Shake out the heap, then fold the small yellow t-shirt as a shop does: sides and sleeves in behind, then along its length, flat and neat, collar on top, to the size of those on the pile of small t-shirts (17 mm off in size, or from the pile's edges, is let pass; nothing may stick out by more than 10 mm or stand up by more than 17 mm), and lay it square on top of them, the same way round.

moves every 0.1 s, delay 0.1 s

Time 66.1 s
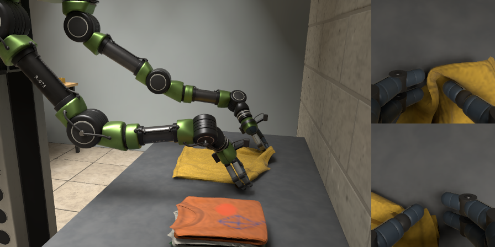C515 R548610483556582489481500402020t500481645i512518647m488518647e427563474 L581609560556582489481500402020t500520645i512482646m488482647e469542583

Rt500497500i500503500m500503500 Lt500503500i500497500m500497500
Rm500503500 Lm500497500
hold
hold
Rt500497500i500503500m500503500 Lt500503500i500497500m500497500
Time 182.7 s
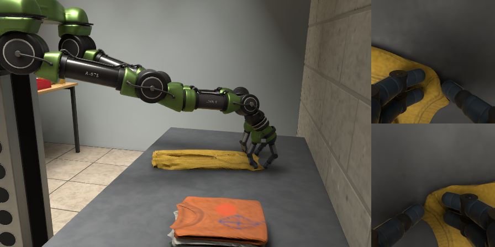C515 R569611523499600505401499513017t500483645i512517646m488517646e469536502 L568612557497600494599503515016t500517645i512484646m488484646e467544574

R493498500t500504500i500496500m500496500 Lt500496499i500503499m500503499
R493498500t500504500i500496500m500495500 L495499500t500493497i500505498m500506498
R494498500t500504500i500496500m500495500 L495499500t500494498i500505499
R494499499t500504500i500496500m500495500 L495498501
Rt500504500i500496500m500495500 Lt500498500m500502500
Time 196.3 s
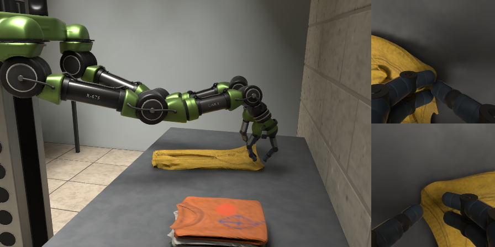C515 R568604522493600507401493515022t500480645i512519646m488519646e469552502 L566600557497600494599503515000t500506643i512493645m488494645e467562574

R498504499499501499500
R497505499t500495500i500505500m500505500
R497508499t500496500i500504500m500504500
R497511500500501500500
R498513500m500502500
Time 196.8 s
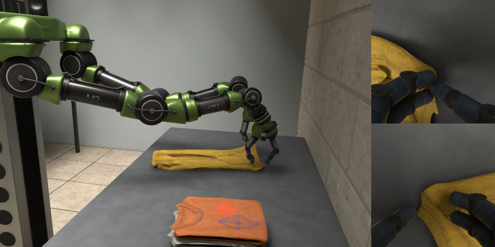C515 R568606522494600506402493516037t500472645i512527646m488526646e469553502 L566600557497600494599503515000t500506643i512493645m488494645e467562574

R498513500
R498510499
R497506499
R497503499
hold
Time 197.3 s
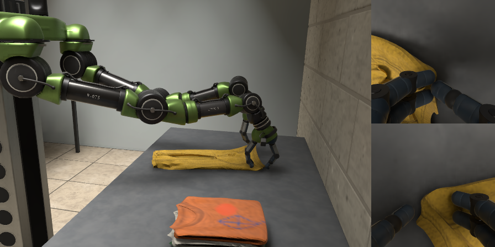C515 R568611522494600506402493517040t500471645i512528646m488528646e469553502 L566600557497600494599503515000t500506643i512493645m488494645e467562574

hold
hold
R497500500
R497501500
R497502500
R497502499t500502500i500498500m500498500
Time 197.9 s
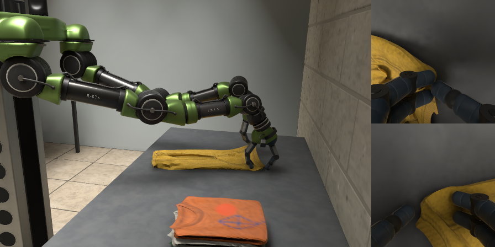C515 R568611522494600506402493517040t500471645i512528646m488528646e469553502 L566600557497600494599503515000t500506643i512493645m488494645e467562574

R496502499t500503500
R495501499i500497500m500498500
R494501500i500498500
R494501500t500506498i500495499m500496499
R493501500t500510497i500492498m500492498
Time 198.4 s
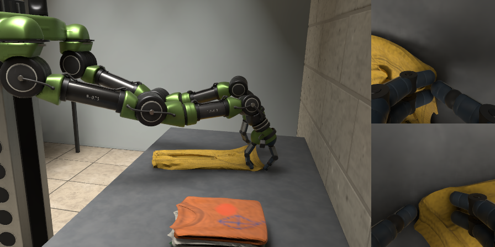C515 R567612522494600506402493517035t500474645i512526646m488526646e469554502 L566600557497600494599503515000t500506643i512493645m488494645e467562574

R493500500t500510498
R494500500t500510497i500491498m500491498
R494499500t500508498i500492499m500492499
R494500500t500506498i500493499m500493499
R494499500t500505499i500494499m500495499
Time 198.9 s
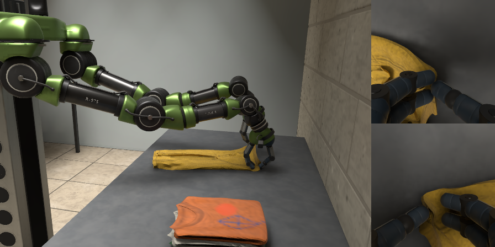C515 R566612522494600506402493517010t500488641i512515644m488515644e467558502 L566600557497600494599503515000t500506643i512493645m488494645e467562574

R494499500t500505499i500494499m500496499
R494499500m500496500
R494500501t500504500i500496500m500496500
R495500501i500496500m500496500
R496500500t500504499m500496499
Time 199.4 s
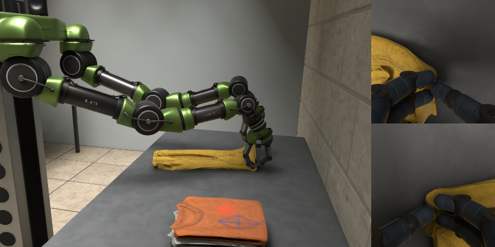C515 R564612523494600506402493517000t500493641i512510644m488510644e466562502 L566600557497600494599503515000t500506643i512493645m488494645e467562574

Rt500504499i500496499m500495499
Rt500505499i500495499
Rm500495499
R497500500
Rt500506498i500494498m500494498
R497501500
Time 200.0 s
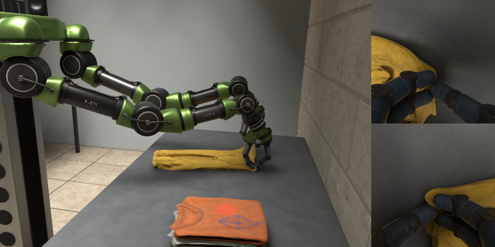C515 R564612523494600506402493517000t500494642i512508644m488509645e466562502 L566600557497600494599503515000t500506643i512493645m488494645e467562574

Rm500494498
hold
Rm500493498
Ri500493498
hold
Rt500507497
Rm500493497
hold
R498498499 L497498500
R497494499 L496497501500500499500
R497488499500500499500 L494494501
R496482500 L492492500500500498500
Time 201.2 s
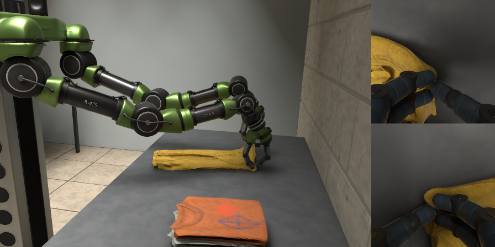C515 R564611523494600506402493517000t500494642i512508645m488508645e465563502 L566600557498600494599503515000t500506643i512493645m488494645e467562574

R496476500 L490490500
R495472500500500498500i500493497 L489488500501500498500
R493470500 L489486500501500498500
R491470500499500498500 L489486500
R489470500499500498500 L490484500500500499500
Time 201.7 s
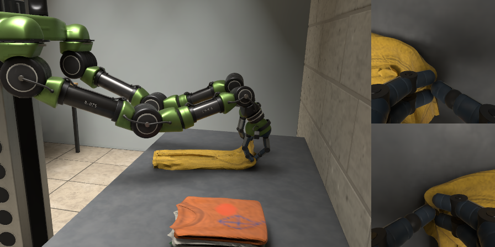C515 R562603523496600506402495517000t500494642i512508645m488508645e465564502 L563597557500600495599501515000t500506643i512493645m488494645e465567574

R487471500 L490483500500500499500
R485472500500500498500 L489481500500500499500
R484473500500500498500 L487480500500500498500
R483473500500500498500 L485478500
R482474499499500498500 L483477500500500498500
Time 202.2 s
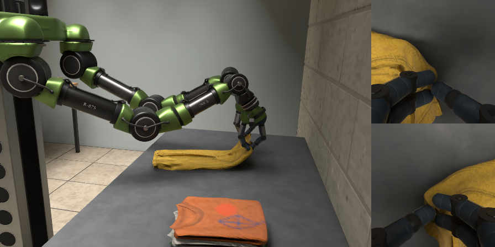C515 R557591523499600506401498517000t500494642i512508645m488508645e463568503 L559589557502600495599498515000t500506643i512493645m488494645e463570574

R480476499499500498500 L482477500501500498500
R479477499499500498500 L480478500
R479478500500500498500 L479479500501500498500
R478479500500500498500 L478479500
R479481500500500498500 L478481500500500498500
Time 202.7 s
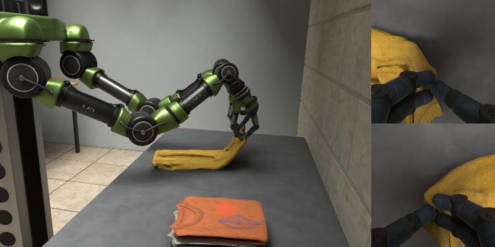C515 R551583523502600505401501517000t500494642i512508645m488508645e461572503 L553582557505600496599496515000t500506643i512493645m488494645e461573573

R480483500 L479483500
R483487500499500499500 L482486500500500499500
R487491500 L486489500
L490494500
hold
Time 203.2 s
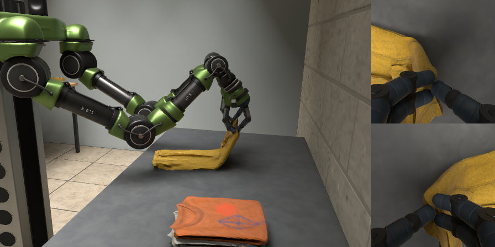C515 R544577523504600504401504517000t500494642i512508645m488508645e458575504 L546576557507600496599494515000t500506643i512493645m488494645e459576573

hold
R498499499
hold
hold
hold
R499499500
